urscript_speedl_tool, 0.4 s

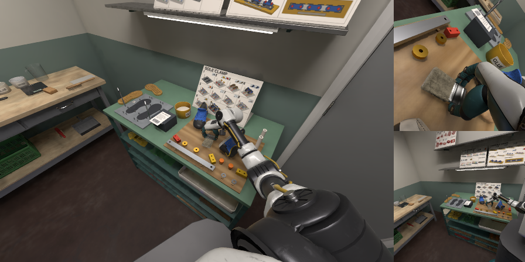R 80 641 582, 2 100 5, -90 0 43, 45, tips 15 16 124, 24 75 125, 6 76 125, -10 43 56, -22 42 51. Base. Head -30 45. Camera 670, 0 71 70, 100 0 0

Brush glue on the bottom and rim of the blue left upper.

speedl(in_tool([0.002, -0.003, 0.013, 0.00, 0.00, 0.00]), a=5)
rq_move(175)
set_thumb([0.000, 0.000, 0.000])
set_index([0.000, 0.000, 0.000])
set_middle([0.000, 0.000, 0.000])
set_ring([0.000, 0.000, 0.000])
set_little([0.000, 0.000, 0.000])
set_base([0.000, 0.000, 0.000])
set_head([0.00, 0.00])
